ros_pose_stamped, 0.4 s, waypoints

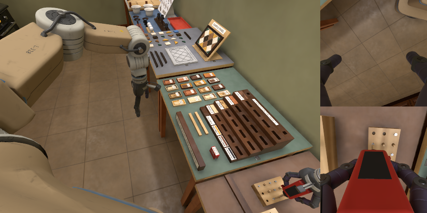R 478 -313 168, -1 2 -100, 69 72 1, 34, tips 0 -26 144, 0 25 146. L 460 363 298, 0 0 -100, -96 -27 0, 102, tips 0 60 146, 0 -59 146. Base. Camera 84 42 827, 57 35 -74, 52 -86 0
right_pose: {position: {x: 0.4779, y: -0.3127, z: 0.1681}, orientation: {x: -0.374, y: -0.927, z: -0.010, w: 0.007}}
right_gripper: {position: 0.0344}
right_thumb: {thumb_x: 0.0000, thumb_y: -0.0262, thumb_z: 0.1445}
right_index: {index_x: 0.0000, index_y: 0.0248, index_z: 0.1455}
left_pose: {position: {x: 0.4600, y: 0.3632, z: 0.2977}, orientation: {x: -0.797, y: 0.604, z: 0.000, w: 0.002}}
left_gripper: {position: 0.1020}
left_thumb: {thumb_x: 0.0000, thumb_y: 0.0596, thumb_z: 0.1458}
left_index: {index_x: 0.0000, index_y: -0.0590, index_z: 0.1461}
base: {forward: 0.0000, left: 0.0000, turn_left: 0.000}

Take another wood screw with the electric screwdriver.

right_pose: {position: {x: 0.4768, y: -0.3127, z: 0.1888}, orientation: {x: -0.374, y: -0.927, z: -0.009, w: 0.008}}
right_gripper: {position: 0.0194}
right_thumb: {thumb_x: 0.0000, thumb_y: 0.0133, thumb_z: 0.1244}
right_index: {index_x: 0.0000, index_y: -0.0271, index_z: 0.1107}
left_pose: {position: {x: 0.4607, y: 0.3629, z: 0.2977}, orientation: {x: -0.797, y: 0.604, z: 0.001, w: 0.002}}
left_gripper: {position: 0.1025}
left_thumb: {thumb_x: 0.0000, thumb_y: 0.0598, thumb_z: 0.1458}
left_index: {index_x: 0.0000, index_y: -0.0594, index_z: 0.1460}
base: {forward: 0.0001, left: 0.0001, turn_left: 0.000}
